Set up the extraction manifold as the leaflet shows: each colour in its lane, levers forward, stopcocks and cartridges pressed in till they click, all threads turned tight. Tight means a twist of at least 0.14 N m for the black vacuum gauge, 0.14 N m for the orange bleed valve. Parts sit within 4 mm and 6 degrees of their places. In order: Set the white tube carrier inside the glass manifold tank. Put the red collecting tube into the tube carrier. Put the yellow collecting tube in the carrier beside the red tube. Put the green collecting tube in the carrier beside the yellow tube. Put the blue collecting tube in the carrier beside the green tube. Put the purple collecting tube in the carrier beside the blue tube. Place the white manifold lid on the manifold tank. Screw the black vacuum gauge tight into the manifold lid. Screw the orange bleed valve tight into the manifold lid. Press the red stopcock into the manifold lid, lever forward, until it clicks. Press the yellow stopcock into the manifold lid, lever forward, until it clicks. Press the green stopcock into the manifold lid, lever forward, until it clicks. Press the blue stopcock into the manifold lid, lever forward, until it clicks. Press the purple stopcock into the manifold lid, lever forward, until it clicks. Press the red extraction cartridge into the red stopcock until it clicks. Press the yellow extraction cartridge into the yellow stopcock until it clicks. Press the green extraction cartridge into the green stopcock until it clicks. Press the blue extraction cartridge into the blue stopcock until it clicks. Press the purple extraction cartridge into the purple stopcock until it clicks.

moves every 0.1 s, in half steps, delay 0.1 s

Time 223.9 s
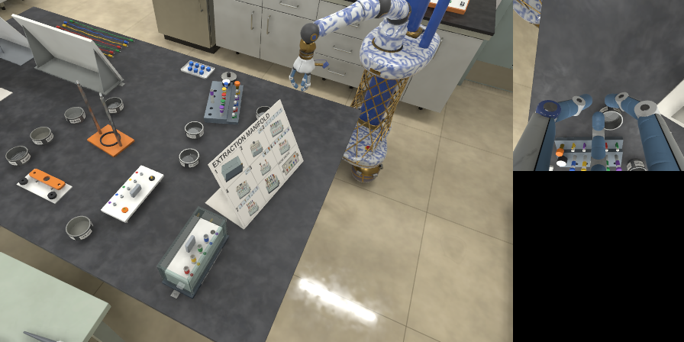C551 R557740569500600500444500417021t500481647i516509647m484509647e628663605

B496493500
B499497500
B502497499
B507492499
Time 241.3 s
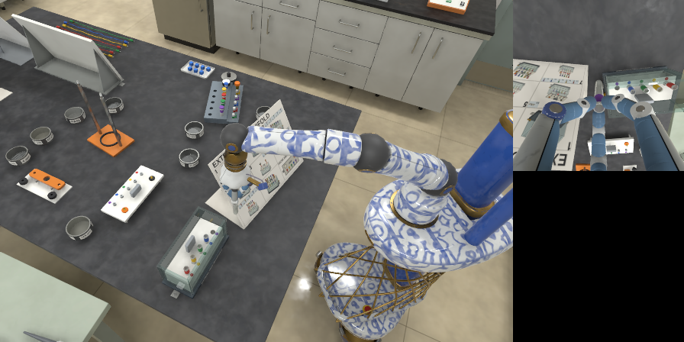C551 R489718399500600500412500453010t500488646i512506646m489507646e569652387

B517513492
B515511494
Rt501511495 B513509495
Rt501511495 B511507495
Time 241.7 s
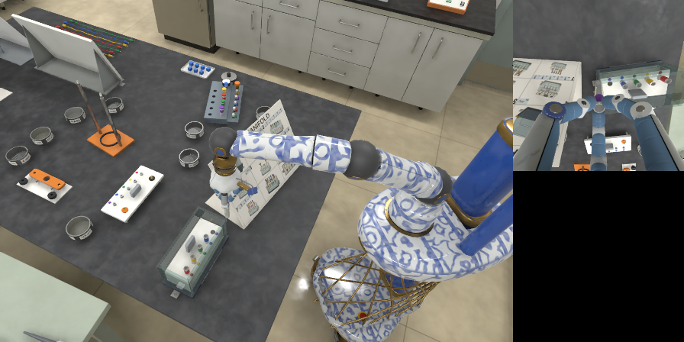C551 R483717396500600500411500455010t500488646i512506646m489507646e563652382

Rt501511494 B508505496
Rt501511494 B505503498
Rt501511494 B502502499
Rt501511494
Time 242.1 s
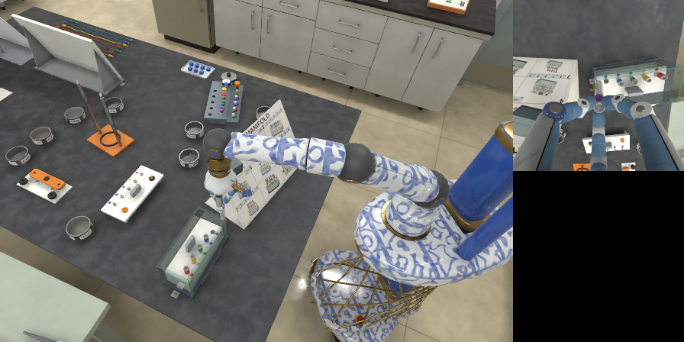C551 R481718395500600500410500456010t500488646i512506646m489507646e561652381

Rt501511494
Rt501511494
Rt501511495
Rt501511495
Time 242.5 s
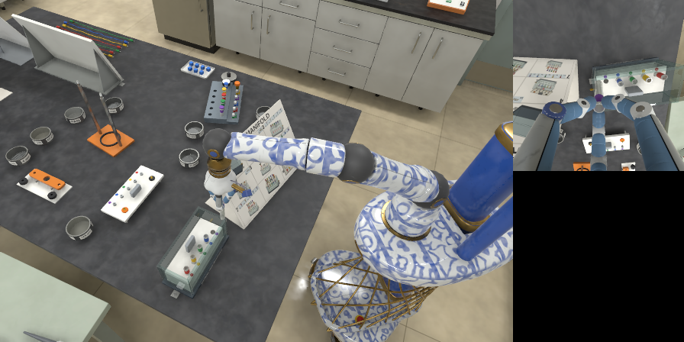C551 R481718395500600500410500456010t500488646i512506646m489507646e561652381

Rt501511494
Rt501511494
Rt501511494
Rt501511494
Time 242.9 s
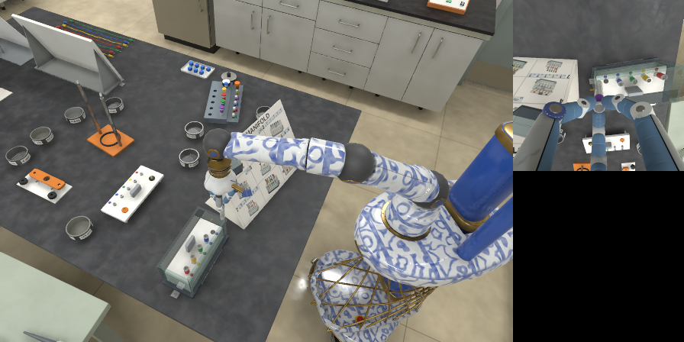C551 R481718395500600500410500456010t500488646i512506646m489507646e561652381

Rt501511494
R487502499500498500500t501511494
R466508495500496500500t501511495
R456536493500496500500t501511495
R460570494500496500500t501511495
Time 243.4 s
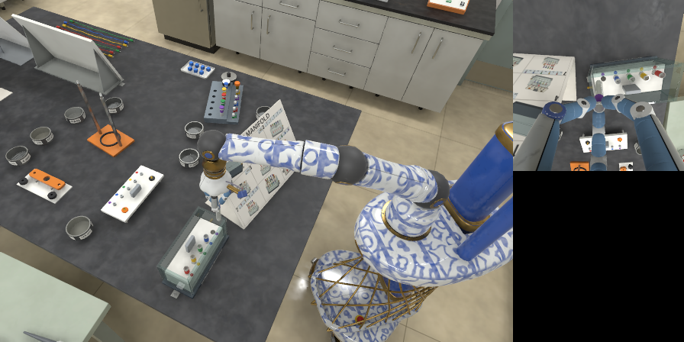C551 R475721394500600500411500454010t500488646i512506646m489507646e556660384

R474580495t501511494
R489568496t501511494
R498542498t501511494
R500516500t501511494
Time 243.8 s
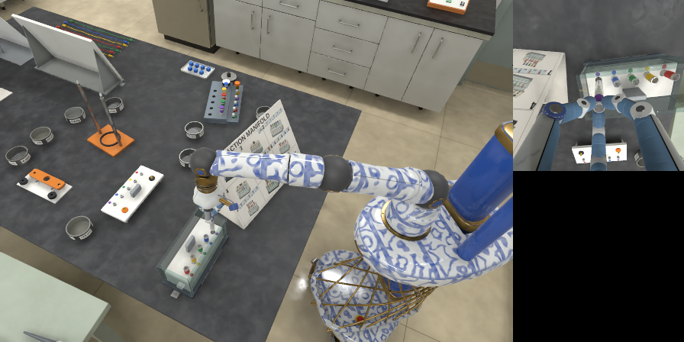C551 R472735393500600500412500453010t500488646i512506646m489507646e553667384

Rt501511494
Rt501511494
Rt501511494
Rt501511494
R500502500t501510494
R500506502500500502500t501510495i484491490m513493493
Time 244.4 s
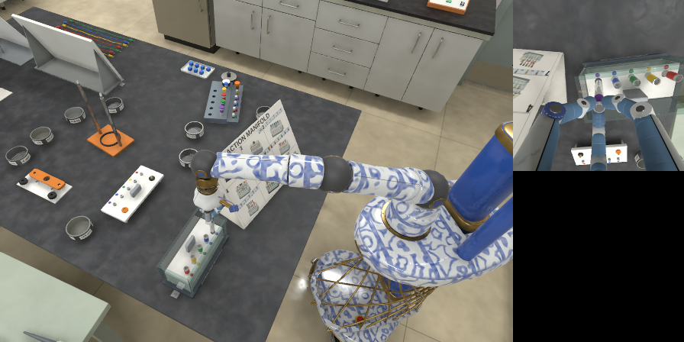C551 R472735393500600500412500453010t500488646i512506646m489507646e553667384

R500510502t501510495m512493493
R500514502t501510495
R500520502t501509496i485492491
R500528500t501509496m512494494
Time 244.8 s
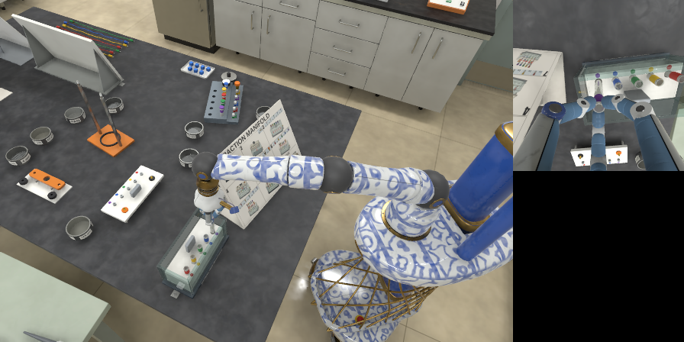C551 R472739393499600500412499453010t500488646i512506646m489506646e553667383

R500534500t501509496
R500538500t501510496
R500538500500500498500t501509496
R498532500500500492500t501509495
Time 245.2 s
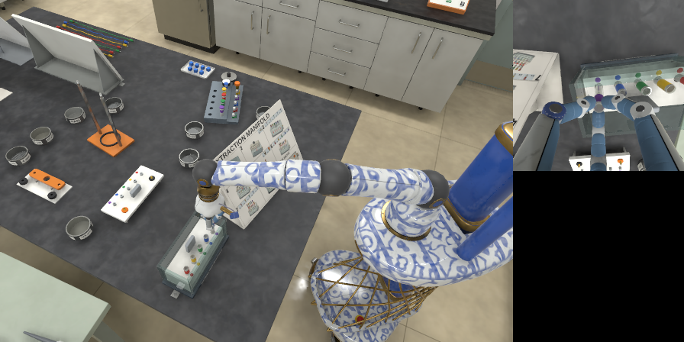C551 R472747393500600500412500453010t500487646i512506646m489507646e552670383

R496528501504500489500t501509495
R496526501504500489500t501509495
R500522500502500489500t501509495
R502514500t501509495
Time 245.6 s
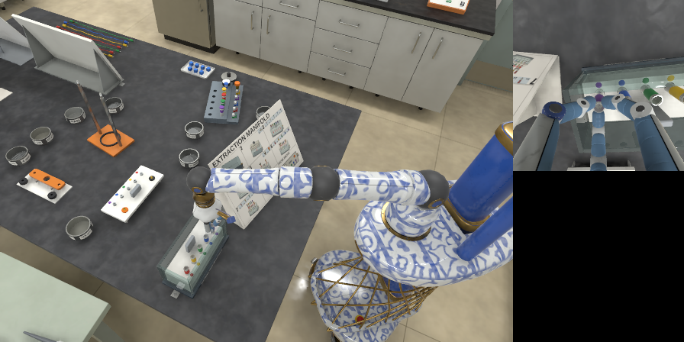C551 R472752393508600502412508453010t500487646i512506646m489507646e548684388

Rt501509495
Rt501510496m511494494
Rt501510496
Rt501507497i490494494m508496496
R500498500t500502499i497498499m503499499
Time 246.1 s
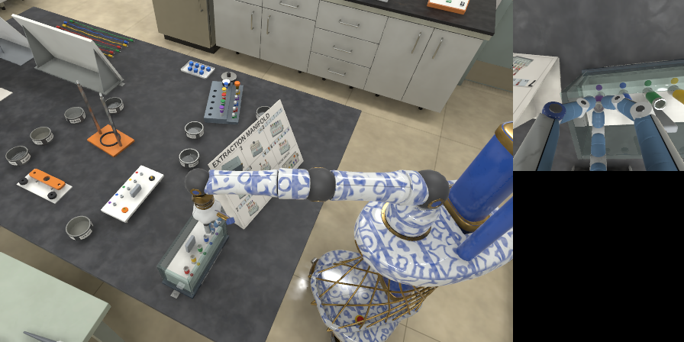C551 R472753393509600502412509453010t500487647i512506646m488506646e547685389

R500496500t500499499i501500500m500501500
Rt500499499i501501500m499501500
R500492500t500498499i501501499m498501499
R500480500m498501500
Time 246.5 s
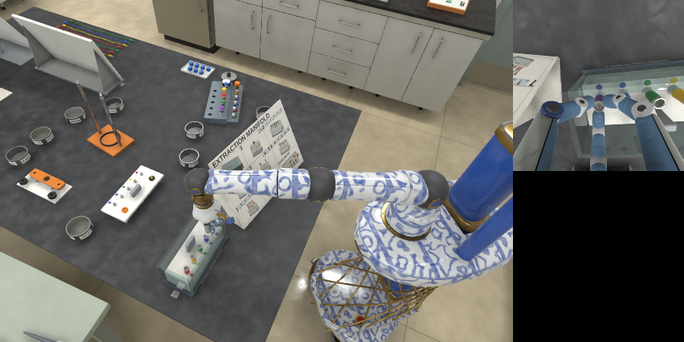C551 R472752393509600502412509453015t500485646i514507646m487508646e547685389

R500468502498500502500t500499500
R502452502499500506500
R504444489500504508500t500496500i504503500m496502500
R507458456500520508500t500490501i509506501m491505500
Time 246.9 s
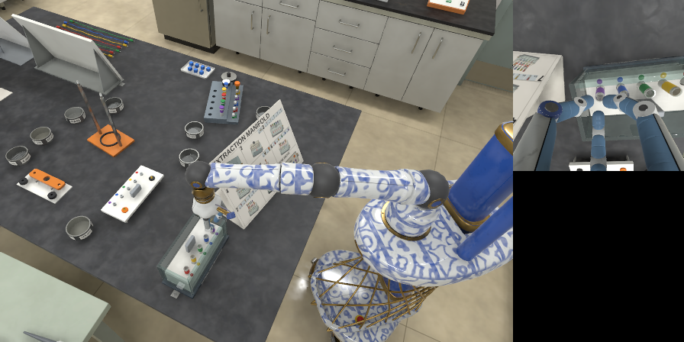C551 R472743392505600501411505454018t500483646i515508646m485509646e550675386

R510478430498534509500e522456440
R510492429499534506500
R507496447499524504500t500498500
R503500475498512502500
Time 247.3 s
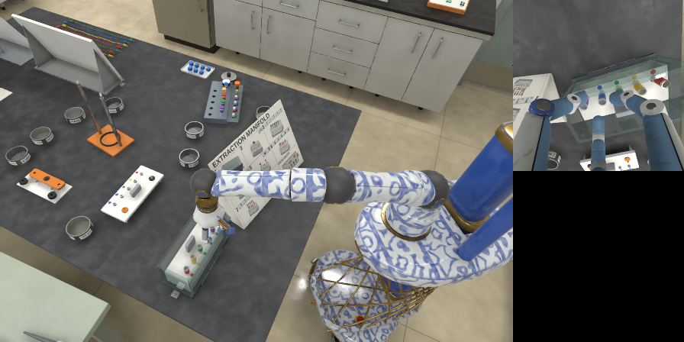C551 R473740379500600500403500475036t500474647i523513647m477513646e554668375

hold
hold
R500498500500500500500
B501500499
B505500497
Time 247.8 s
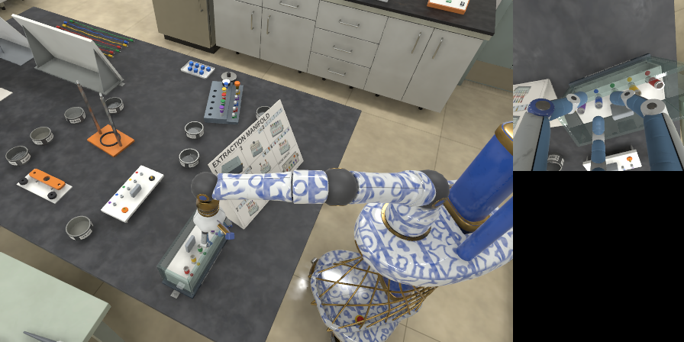C551 R473740378500600500403500477037t500474647i523513647m477513646e554668375

B510501493
B515501490
B519501487
B523501483
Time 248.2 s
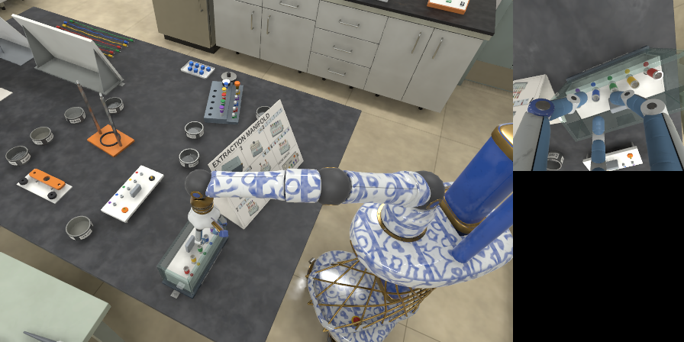C551 R467740381500600500402500479037t500474647i523513647m477513646e548668376

B527501480
B531501478
B534501476
B537501474
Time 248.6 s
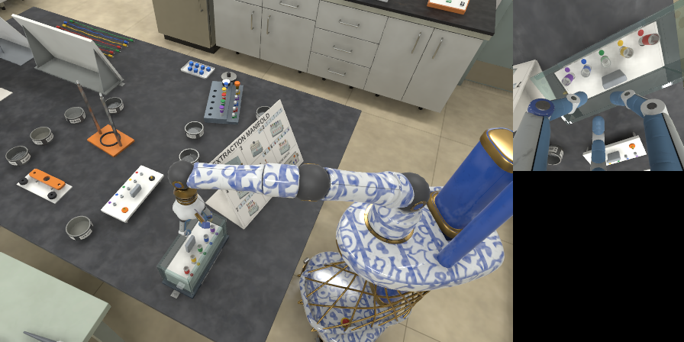C551 R453740390500600500401500486037t500474647i523513647m477513646e534668379

B539501472
B541502471
R500500500 B542502470
B543501470
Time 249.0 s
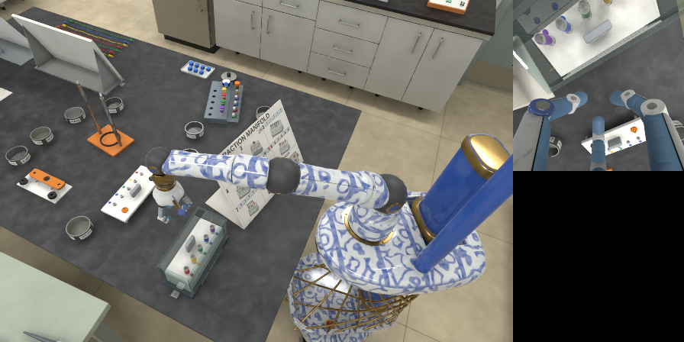C551 R436740402500600500400500494037t500474647i523513647m477513646e516668384

B542501470
B541501471
B540501472
B538501473
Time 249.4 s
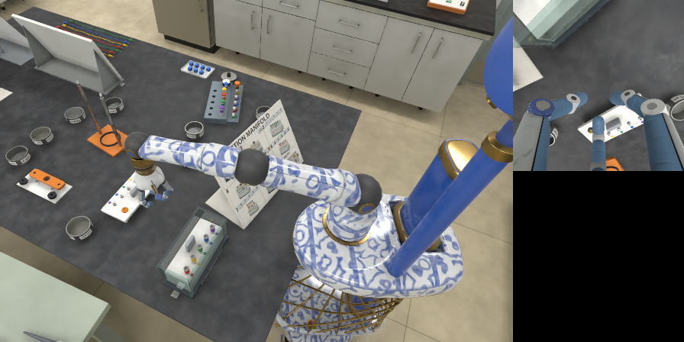C551 R420740415500600500400500503037t500474647i523513647m477513646e497668391

B536502475
B533502477
B529501479
B525501482
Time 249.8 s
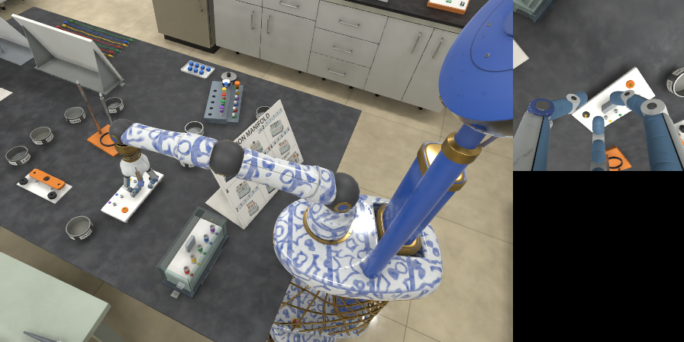C551 R408740427500600500401500510037t500474647i523513647m477513646e483668397

B521501485
B517501488
B513500491
B507500495
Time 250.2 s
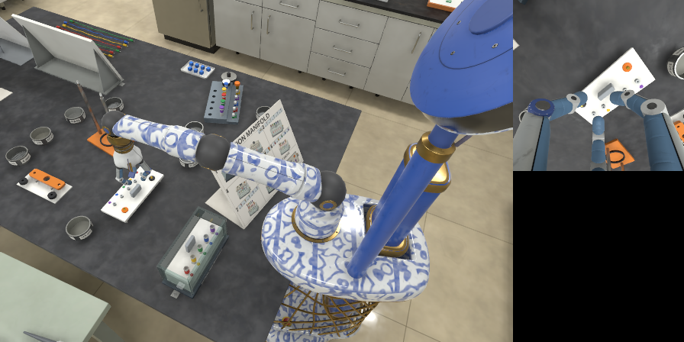C551 R402740434500600500401500514037t500474647i523513647m477513646e476668401

hold
hold
hold
hold
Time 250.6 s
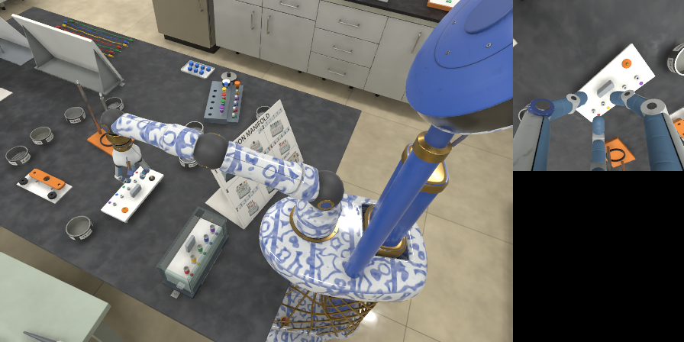C551 R401740435500600500401500514037t500474647i523513647m477513646e475668402

hold
R505514505502516508500
R504532511505532515500
R483550516506536517500
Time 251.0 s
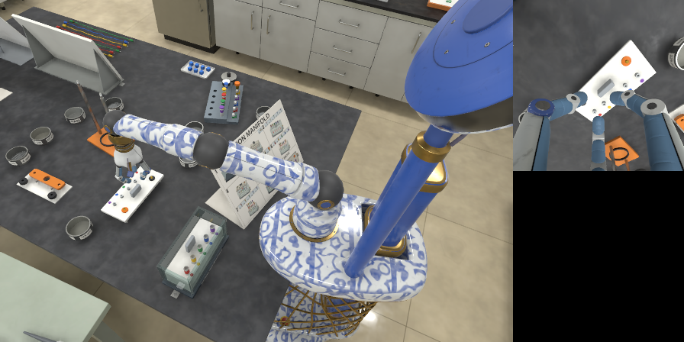C551 R402743436494600501403494525037t500474647i523513647m477513646e476665398

R459560521505534515500
R463562518502522512500
R483552508501510506500
R496528503
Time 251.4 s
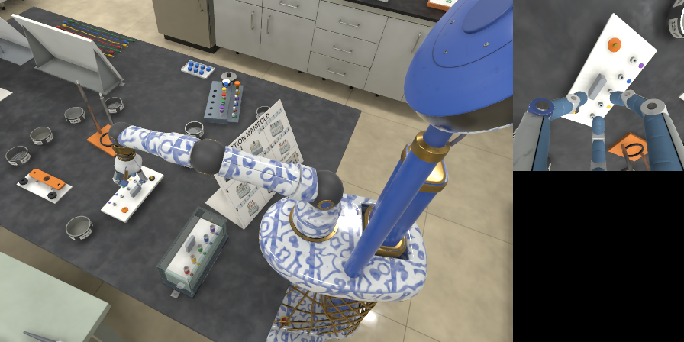C551 R395755439488599505410487541037t500474647i523513647m477513646e474673400

hold
R500502500
hold
hold
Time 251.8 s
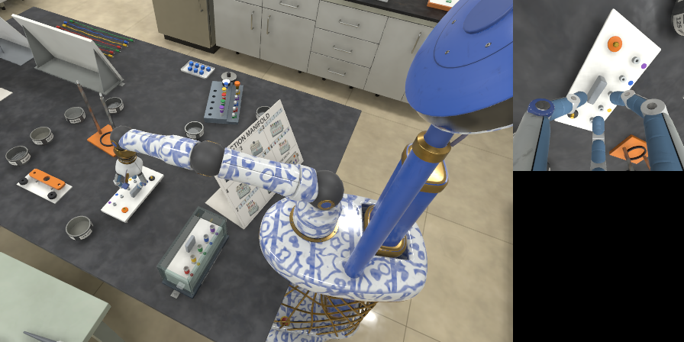C551 R395757439487599505410486541037t500474647i523513647m477513646e473674400

hold
R498516500
R494534501500502498500
R494542501
R494536501
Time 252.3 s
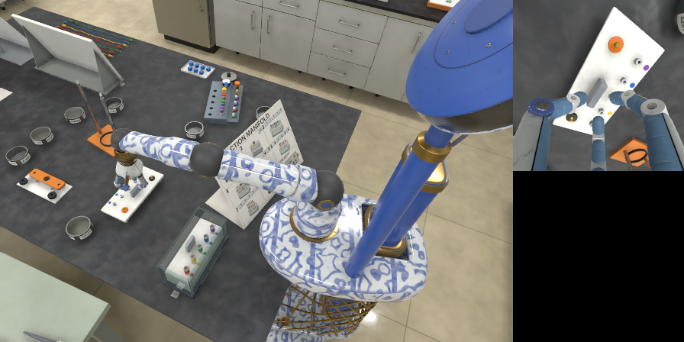C551 R394762440488599505410487542037t500474647i523513647m477513646e472678401

R496526501
R498520500
R500510500500500500500
hold
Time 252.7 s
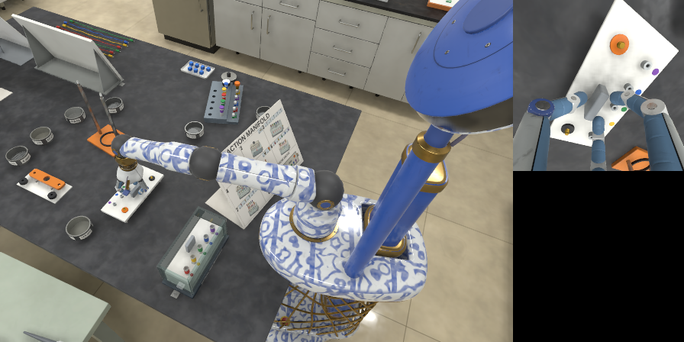C551 R394767439489599505410487542037t500474647i523513647m477513646e472682402

hold
hold
Rt500503500i497498500m502499500
Rt500509500i493496500m507496500
Rt500509500i492495500m508496500
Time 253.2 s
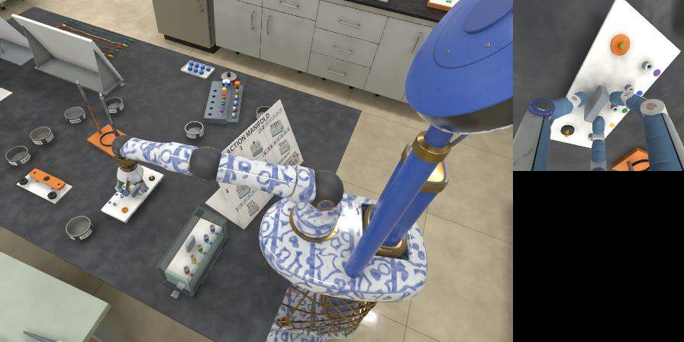C551 R394767439489599505410487542031t500477647i520512647m479512647e472682402

Rt500508497i490494496m510494496
Rt500518491i477486486m523487487
Rt500526484i468481475m531481476
Rt500528483i471481475m528482476
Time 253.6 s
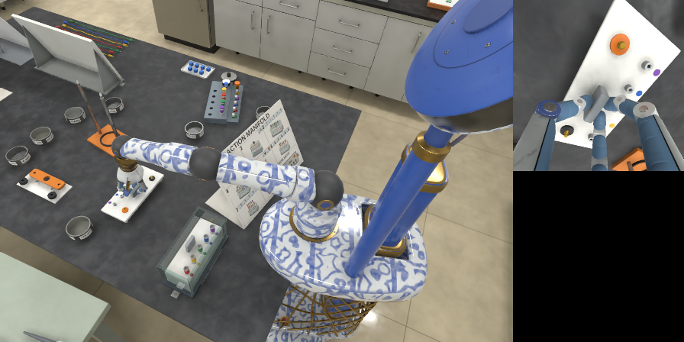C551 R394768439489599505410488542008t500483646i506508642m494508642e472682402

Ri477482479m523483480
Rt500527484i478483480m522483481
Rt500526484i479483481m521484482
Rt500525485i480484482m520484483
hold
Rt500524486i481484483m519485484
R498498500i481484484
R498496500
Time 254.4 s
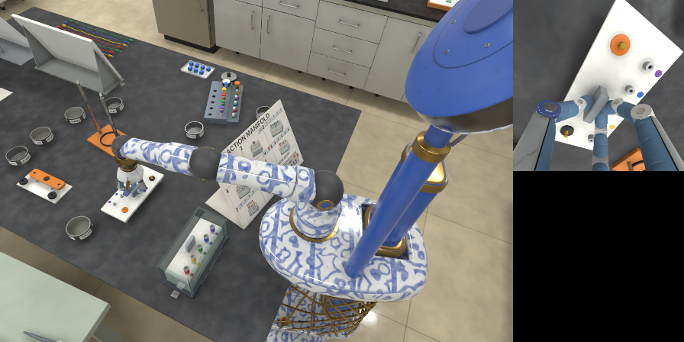C551 R394767439489599505410488542008t500483646i505508642m494508642e472682402

Rm518485485
hold
Rt500523487i482485484
hold
R500492500
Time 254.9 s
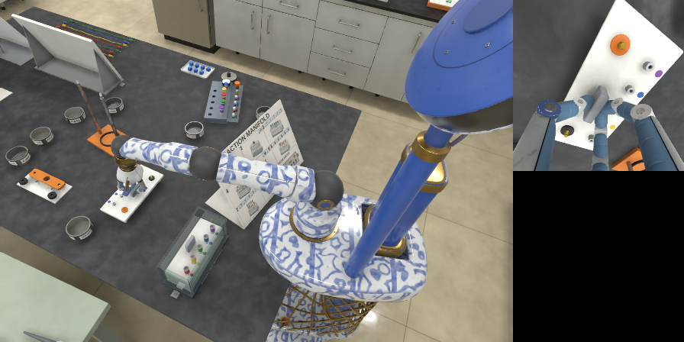C551 R394767440489599505410488542008t500483646i505508642m494508642e472682402

R500480500i482485485m517486485
R502464500
R502448500
R502428500
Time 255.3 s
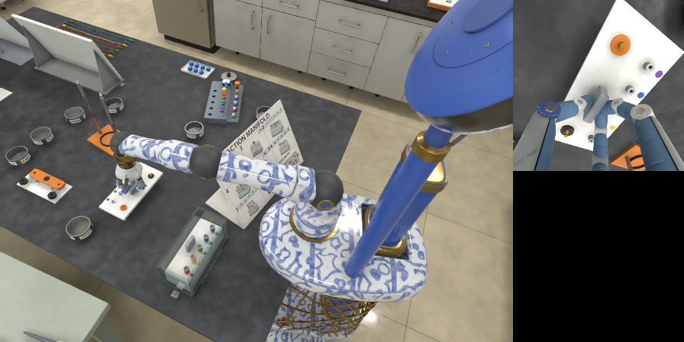C551 R394761440489599505410488542008t500483646i505508642m494508642e472678402

R500408500
R504398499500496500500e509462496
R507396496500490498500e512464498
R514414489501474496500e513462495
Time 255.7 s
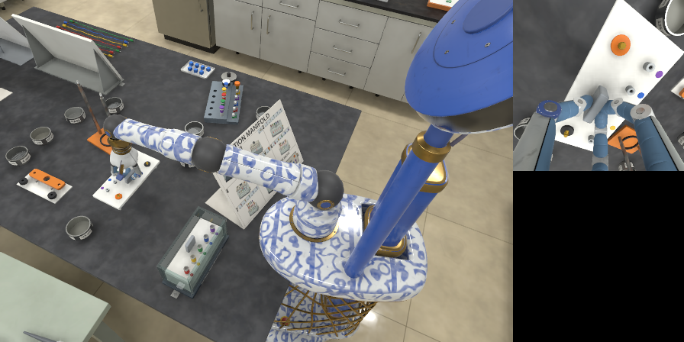C551 R394741439489599505409488539008t500483646i505508642m494508642e475670401

R525442481505452493500e518454486
R531466473505436493500
R533478471504430491500i483486485m517487486
R535486470504430491500
